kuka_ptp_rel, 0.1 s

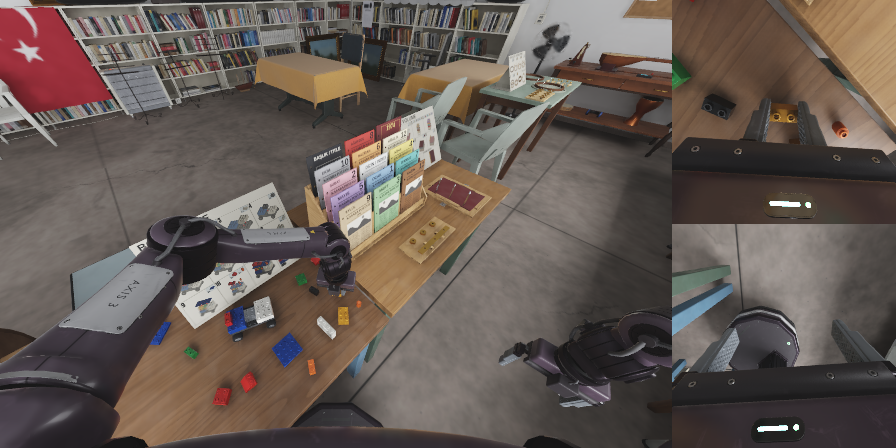R joints 62 109 -95 124 -58 -9 -39, 237 -451 104, -1 0 -100, -63 -77 0, 110. L joints 76 8 -108 73 -62 -15 -35, 495 -6 28, 14 -2 -99, -17 -98 0, 30. Torso joints 764. Base. Head 0 46. Camera 136 -3 717, 70 0 -72, 0 -100 0

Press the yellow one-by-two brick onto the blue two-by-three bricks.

R: PTP_REL {A1 0.01, A2 0.01, A3 0.03, A4 0.10, A5 -0.05, A6 -0.05, A7 0.08}
L: PTP_REL {A1 1.49, A2 3.14, A3 0.09, A4 4.43, A5 -0.28, A6 0.06, A7 -1.48}
L: GRIP(0.0)
